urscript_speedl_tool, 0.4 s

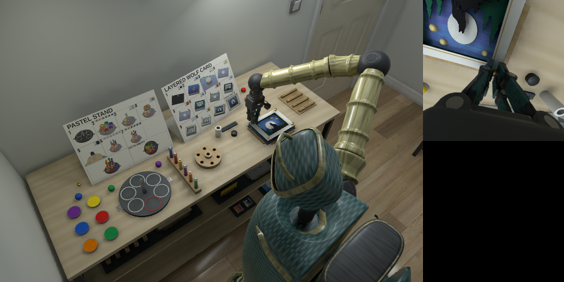R 215 1198 1183, 0 100 -1, -81 0 -58, 8. Base. Camera 1257, 0 76 65, 100 0 0

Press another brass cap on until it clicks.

speedl(in_tool([0.001, 0.001, 0.014, 0.00, 0.00, 0.00]), a=5)
rq_move(241)
set_base([0.000, 0.000, 0.000])
